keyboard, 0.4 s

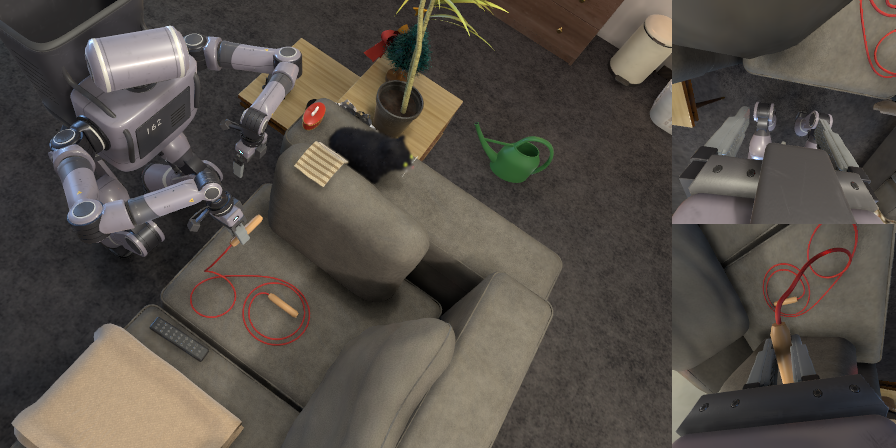R 28 1405 685, 44 87 -20, -63 47 62, 23. L 35 1470 975, 0 100 0, -56 0 -83, 94. Camera 1754, 18 87 46, 98 -21 0

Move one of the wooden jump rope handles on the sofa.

R> a20 f71 k1 q12 j10 x23
